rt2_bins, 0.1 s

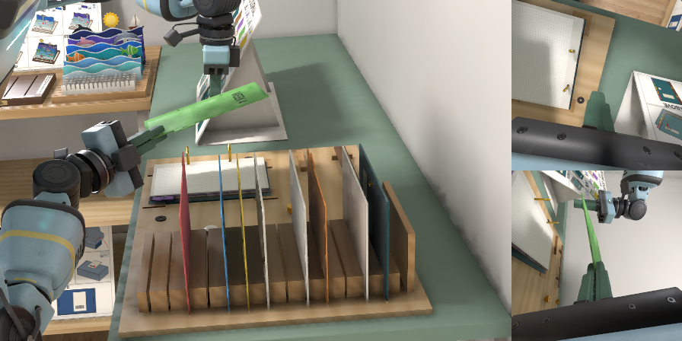R 338 120 157, 69 71 12, -26 9 96, 1. L 435 379 119, -9 0 -100, 0 100 0, 0. Base. Camera 446 -1199 628, 4 92 -38, 100 -6 -5

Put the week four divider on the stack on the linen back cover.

0 126 139 115 129 141 122 254 128 128 128 128 128 128 254 128 128 128
